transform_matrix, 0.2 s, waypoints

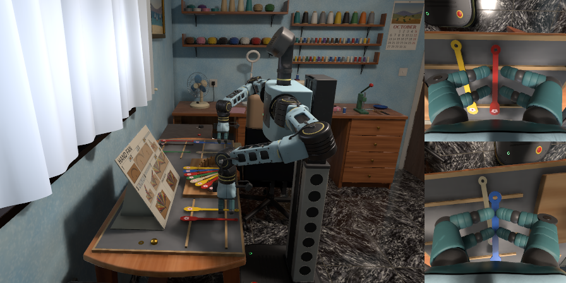R 311 -274 76, 1 5 -100, 8 100 5, 1, tips 19 -9 108, 19 9 108, -19 9 109, -19 -9 108. L 299 392 45, 0 0 -100, -1 100 0, 13, tips 19 15 109, 19 -14 109, -19 -15 109, -19 14 109. Base. Camera 320 1376 662, 3 -95 -32, -100 -3 1
right matrix: -0.997 0.079 0.006 0.311 0.079 0.995 0.053 -0.274 -0.002 0.054 -0.999 0.076; gripper: 0.001; thumb: 0.019 -0.009 0.108; index: 0.019 0.009 0.108; middle: -0.019 0.009 0.109; ring: -0.019 -0.009 0.108
left matrix: -1.000 -0.006 0.002 0.299 -0.006 1.000 0.003 0.392 -0.002 0.003 -1.000 0.045; gripper: 0.013; thumb: 0.019 0.015 0.109; index: 0.019 -0.014 0.109; middle: -0.019 -0.015 0.109; ring: -0.019 0.014 0.109
base: 0.000 0.000 0.000

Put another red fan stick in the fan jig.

right matrix: -0.994 0.105 0.003 0.316 0.105 0.991 0.084 -0.198 0.006 0.084 -0.996 0.082; gripper: 0.000; thumb: 0.019 -0.006 0.107; index: 0.019 0.005 0.105; middle: -0.019 0.004 0.106; ring: -0.019 -0.004 0.105
left matrix: -1.000 -0.006 0.002 0.299 -0.006 1.000 0.001 0.392 -0.002 0.001 -1.000 0.045; index: 0.019 -0.015 0.109
